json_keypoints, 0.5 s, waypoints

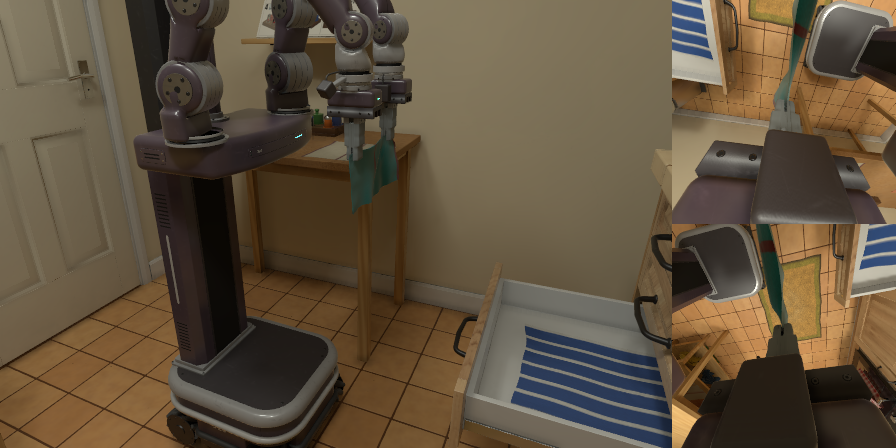R 380 -100 944, 0 0 -100, 100 0 0, 2. L 382 86 947, 1 0 -100, -100 1 -1, 2. Base. Camera 741 -924 1167, -41 83 -38, 90 43 -2
{"right": {"points": [379.5, -99.8, 1064.3, 368.7, -99.8, 944.3, 390.7, -99.8, 944.3]}, "left": {"points": [380.7, 86.1, 1067.0, 371.1, 85.7, 946.8, 393.0, 85.5, 947.1]}, "base": [0.0, 0.0, 0.000]}

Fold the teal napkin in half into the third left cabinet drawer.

{"right": {"points": [378.0, -98.6, 1064.9, 368.4, -98.7, 944.9, 388.4, -98.7, 945.0]}, "left": {"points": [379.1, 87.4, 1067.4, 370.7, 86.8, 947.3, 390.7, 86.6, 947.6]}, "base": [56.9, 4.3, 0.002]}
